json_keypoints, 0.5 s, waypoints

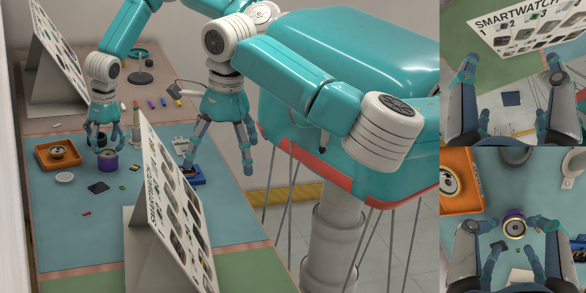R 335 -519 74, 0 1 -100, -47 88 1, 59, tips 0 -36 123, 36 0 123, 0 36 123, -36 0 123. L 416 48 364, 0 0 -100, 0 -100 0, 126, tips 0 73 123, 73 0 123, 0 -73 123, -73 0 123. Base. Camera 1090 857 991, -55 -66 -51, -79 61 5
{"right": {"points": [334.7, -519.8, 193.5, 353.5, -553.8, 73.3, 316.3, -483.9, 73.8], "thumb": [0.0, -36.1, 123.1], "index": [36.0, 0.0, 123.0], "middle": [0.0, 36.4, 123.1], "ring": [-36.2, 0.0, 123.3]}, "left": {"points": [416.4, 48.3, 484.3, 416.2, -24.8, 364.3, 416.2, 121.3, 364.3], "thumb": [0.0, 72.7, 123.1], "index": [72.8, 0.0, 123.1], "middle": [0.0, -72.8, 123.1], "ring": [-72.8, 0.0, 123.1]}, "base": [0.0, 0.0, 0.000]}

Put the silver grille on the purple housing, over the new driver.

{"right": {"points": [431.1, -525.8, 183.5, 455.4, -558.5, 63.3, 407.2, -491.6, 63.6], "thumb": [0.0, -37.3, 123.0], "index": [37.6, 0.0, 122.9], "middle": [0.0, 37.9, 123.0], "ring": [-37.9, 0.0, 123.3]}, "left": {"points": [416.6, 48.3, 484.2, 416.4, -24.9, 364.2, 416.4, 121.2, 364.1]}, "base": [-0.2, 0.0, 0.000]}
